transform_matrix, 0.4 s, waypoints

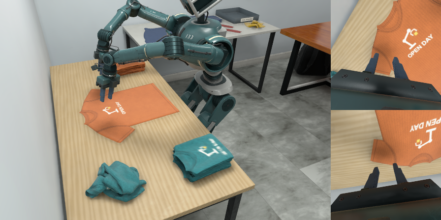R 578 -149 940, 24 1 -97, -6 100 -1, 40. L 599 142 933, 24 -1 -97, -82 -53 -20, 40. Base. Camera 713 1262 1619, -29 -77 -57, -93 36 0
right matrix: -0.967 -0.064 0.245 0.578 -0.064 0.998 0.010 -0.149 -0.245 -0.006 -0.970 0.940; gripper: 0.040
left matrix: 0.516 -0.824 0.236 0.599 -0.847 -0.532 -0.007 0.142 0.132 -0.196 -0.972 0.933; gripper: 0.040
base: 0.000 0.000 0.000

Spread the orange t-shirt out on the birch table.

right matrix: -0.950 -0.078 0.304 0.628 -0.075 0.997 0.019 -0.125 -0.304 -0.005 -0.953 0.886
left matrix: 0.826 -0.477 0.299 0.627 -0.499 -0.867 -0.005 0.161 0.262 -0.145 -0.954 0.881
